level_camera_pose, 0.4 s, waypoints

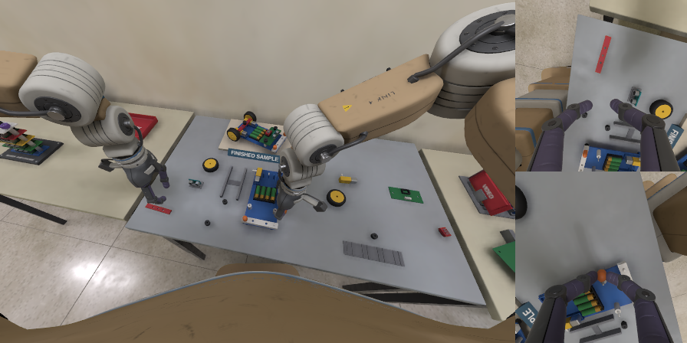R 83 497 212, 0 100 2, -61 2 -79, 9, tips 0 -12 145, 0 14 146. L -268 441 245, 0 100 1, -7 -1 100, 26, tips 0 22 146, 0 -21 147. Base. Head 0 54. Camera 1376, 0 81 58, 100 0 0
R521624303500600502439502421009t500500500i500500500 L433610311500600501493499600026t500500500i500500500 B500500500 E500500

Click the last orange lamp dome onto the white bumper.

R513628295499600502450501413000t500516493i500478489 L433610311500600501493499600025t500500501 E501500
